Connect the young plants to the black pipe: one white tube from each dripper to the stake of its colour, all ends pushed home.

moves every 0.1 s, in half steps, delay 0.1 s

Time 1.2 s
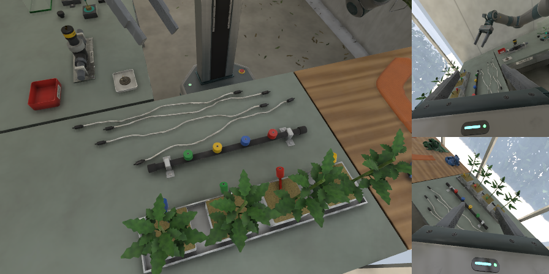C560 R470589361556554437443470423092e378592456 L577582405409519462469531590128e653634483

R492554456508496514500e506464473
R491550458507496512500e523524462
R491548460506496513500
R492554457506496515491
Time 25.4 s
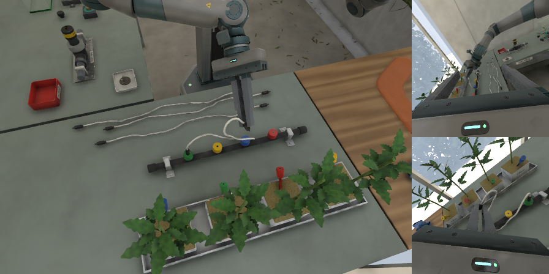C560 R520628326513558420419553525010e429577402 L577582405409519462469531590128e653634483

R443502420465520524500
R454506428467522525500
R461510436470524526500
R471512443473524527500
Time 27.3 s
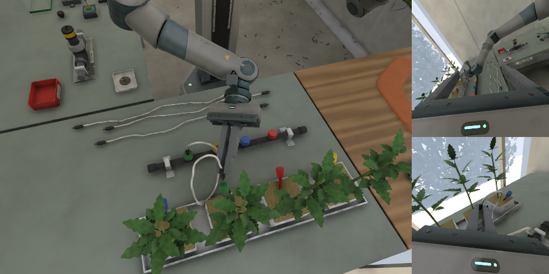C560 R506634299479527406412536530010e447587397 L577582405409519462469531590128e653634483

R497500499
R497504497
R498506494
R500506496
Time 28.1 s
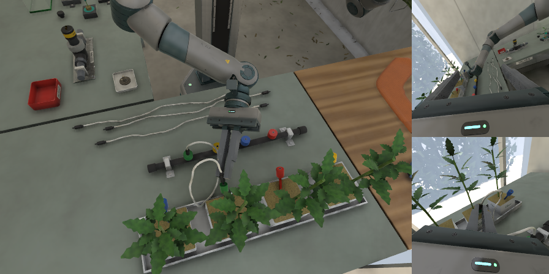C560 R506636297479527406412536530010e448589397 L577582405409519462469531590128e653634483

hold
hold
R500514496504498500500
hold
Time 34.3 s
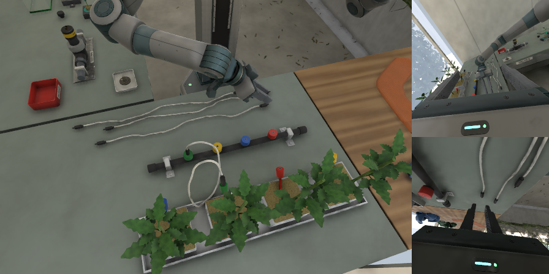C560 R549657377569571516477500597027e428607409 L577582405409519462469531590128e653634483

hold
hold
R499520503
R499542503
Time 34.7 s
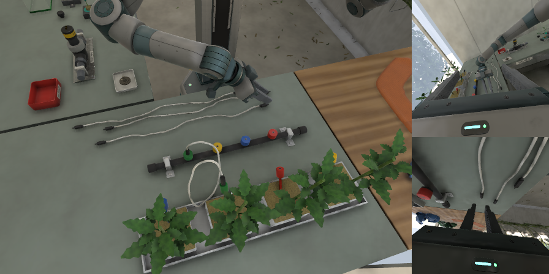C560 R549658378569571516478500598027e428607409 L577582405409519462469531590128e653634483

R499550503
R498542501500500500497
R500530500
R501520502
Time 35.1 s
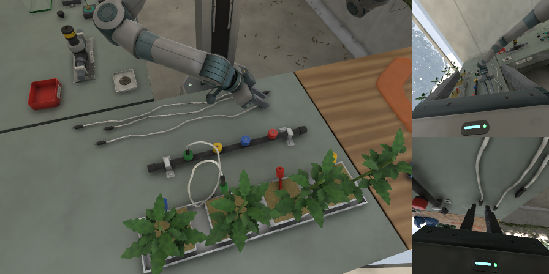C560 R548665378569571516478500597026e429611410 L577582405409519462469531590128e653634483

R501510502
hold
R499500503
R499500503500500500476
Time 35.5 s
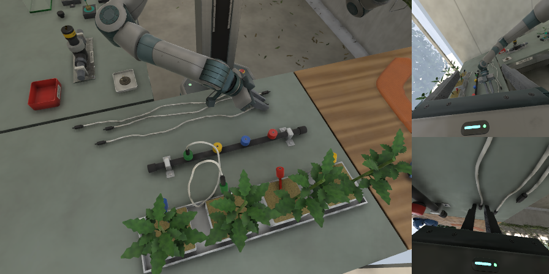C560 R548668377569571516478500597024e429612411 L577582405409519462469531590128e653634483

hold
hold
hold
hold
hold
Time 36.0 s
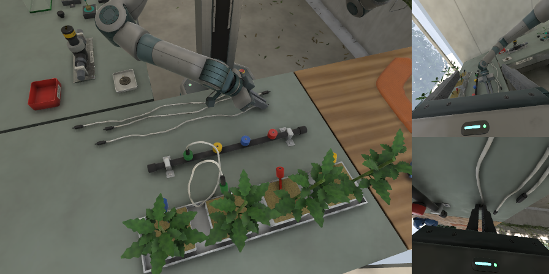C560 R548668377569570516478500597009e429612411 L577582405409519462469531590128e653634483

R503478501494498502500
R504456500488494503500
R507440495476488504500
R506446493467482505500
R505452491461478506500e505462482
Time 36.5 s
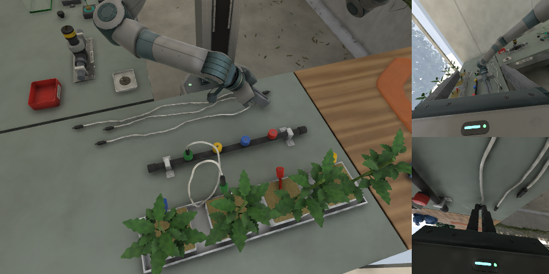C560 R549663377568572513474506596009e429609410 L577582405409519462469531590128e653634483

R506456489459478507500
R509454485458480509500
R511454484459482511500
R514454481459482511500
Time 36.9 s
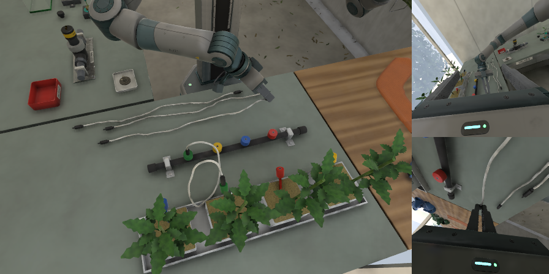C560 R550655375563577503461528588009e429602407 L577582405409519462469531590128e653634483

R515454478459482511500
R514456477457482512500
R516458476457484512500
R519458472457484512500
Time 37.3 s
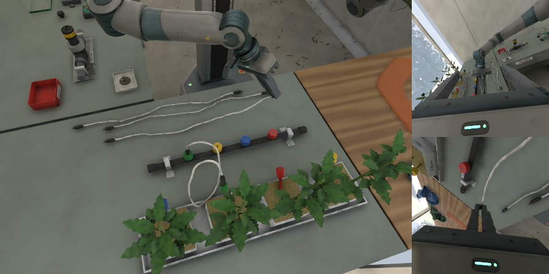C560 R553647370558581489449546573009e433597404 L577582405409519462469531590128e653634483

R520460470457486512500
R520460465456488515500
R522462464456490515500
R523462462456490515500
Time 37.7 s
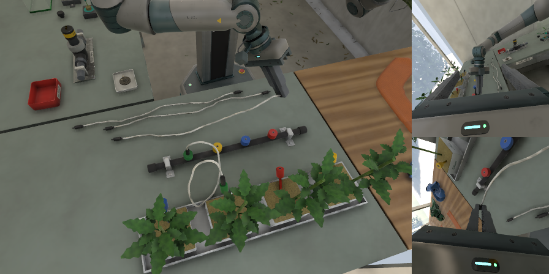C560 R556640365553580473439558554009e437592401 L577582405409519462469531590128e653634483

R524466459457490516500
R525468457457492516500
R526470454458496518500
R525472452456498519500
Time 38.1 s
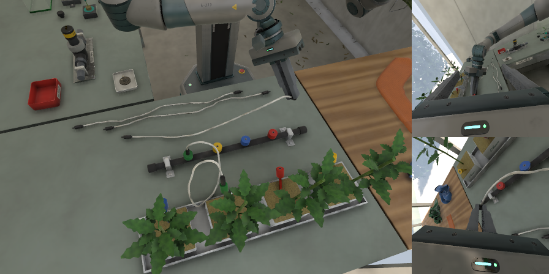C560 R560634357547576455430564533009e444589398 L577582405409519462469531590128e653634483

R527474451456498519500
R526478449457498521500
R526482449459500520500
R528486449459502520500
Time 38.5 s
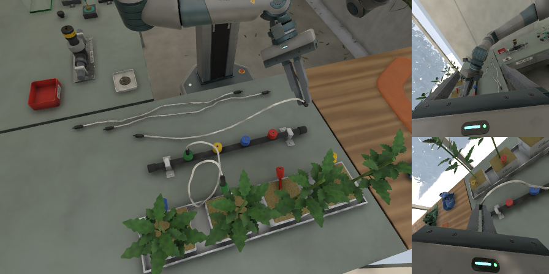C560 R565629348540566437422561515009e453587395 L577582405409519462469531590128e653634483

R525488448458506523500e570498491
R526492449458506525500
R524494450460508524500
R523500453463510525500
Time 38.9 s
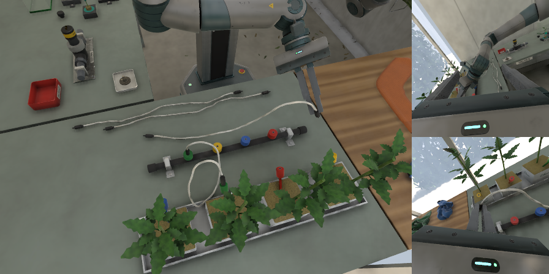C560 R570628338530553420414551502009e465587394 L577582405409519462469531590128e653634483

R520504456463512525500
R518506462464516529500
R515508465466518528500
R514510468468520527500
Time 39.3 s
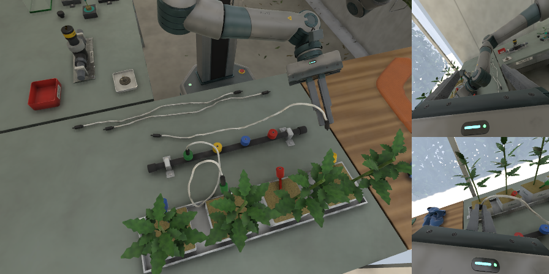C560 R574629329516537408407537498009e480589394 L577582405409519462469531590128e653634483

R514514468472520525500
R513518464481514517500
R507522462
R501516471
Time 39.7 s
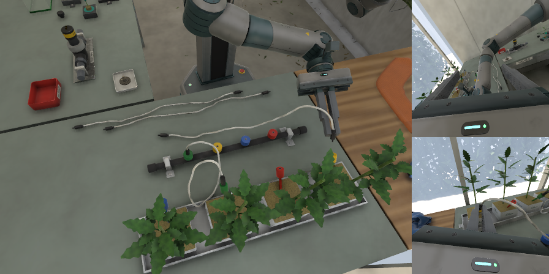C560 R578631323500521402403522504009e496593397 L577582405409519462469531590128e653634483

hold
hold
hold
R499498503
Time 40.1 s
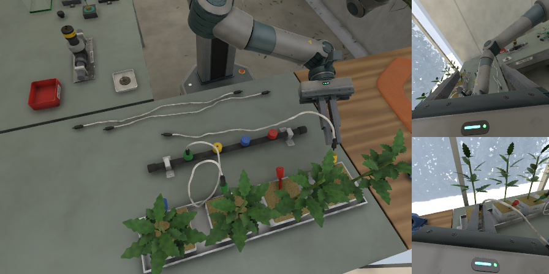C560 R578634319500521402402522505009e498594398 L577582405409519462469531590128e653634483

hold
hold
R496498502
hold
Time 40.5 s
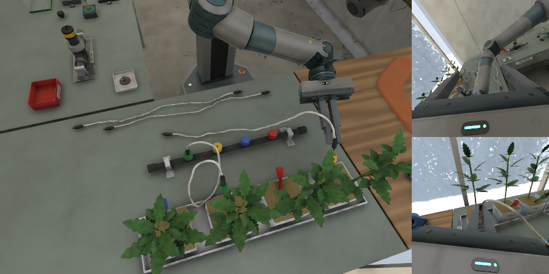C560 R578634319500521402402522505009e498594398 L577582405409519462469531590128e653634483

hold
R496498502
hold
hold
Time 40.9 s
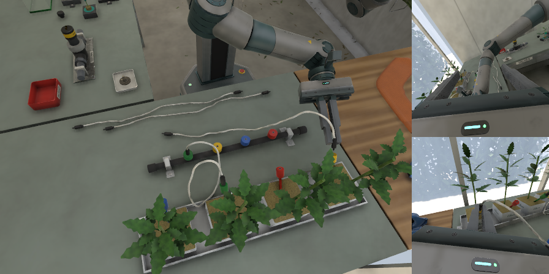C560 R578634319500521402402522505009e497594398 L577582405409519462469531590128e653634483

hold
hold
hold
R496500500
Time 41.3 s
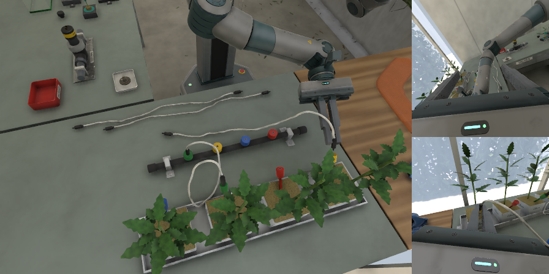C560 R578634319500521402402522505009e497594398 L577582405409519462469531590128e653634483

R496504495
R495508493
R498508494
R498508496
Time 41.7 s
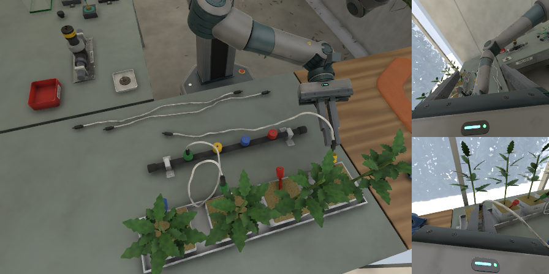C560 R577635318500521402402522505009e497595398 L577582405409519462469531590128e653634483

R499510494501500502500
R499514492503500501500
R498516490
hold
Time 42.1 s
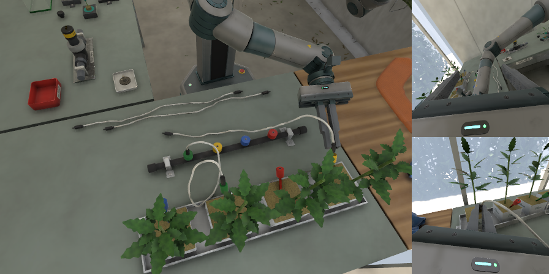C560 R578636317500521402402521505009e498596398 L577582405409519462469531590128e653634483

hold
hold
R497520488507506497500
R498528486509512492500
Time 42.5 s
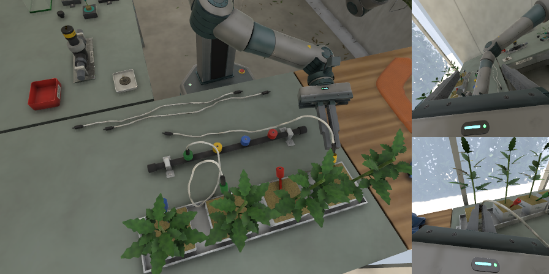C560 R578636317500520402402521505009e499596399 L577582405409519462469531590128e653634483

R499530483512520486500
R499534483512526482500
R500534485515528478500
R501534487515528478500
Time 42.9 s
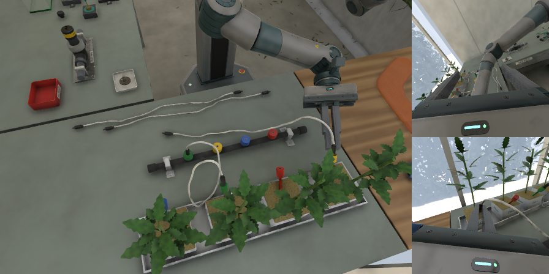C560 R578637316490522403405528516009e506598401 L577582406409519462469531590128e653634483

R499532487513518484500
hold
hold
R498526490
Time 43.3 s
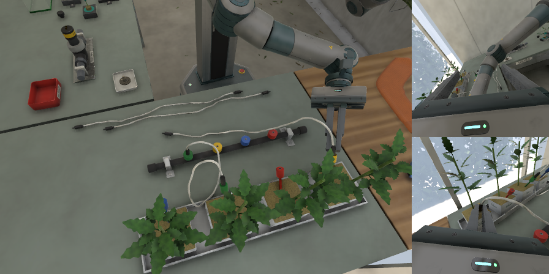C560 R578638316479526406412536530010e514600405 L577582405409519462469531590128e653634483

hold
hold
R498518494506498499500
R497510497504498500500e498496496
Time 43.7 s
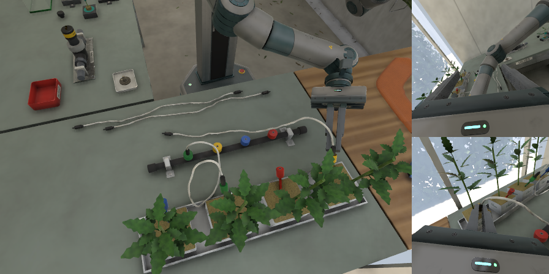C560 R578638316479526406412537530010e514600405 L577582406409519462469531590128e653634483

R496502502502500499500e498492496
R495494504500500500500
hold
R495492504
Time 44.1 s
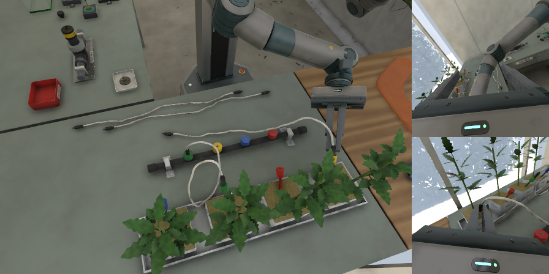C560 R578638316479526406412536530010e514598404 L577582405409519462469531590128e653634483

hold
hold
hold
R495496504498502501517
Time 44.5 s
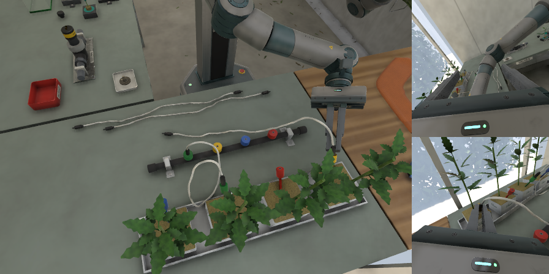C560 R578638316479527406412536530010e513598403 L577582405409519462469531590128e653634483

R496494506
R492482523
R491470541499498498500
R488464547500486496500
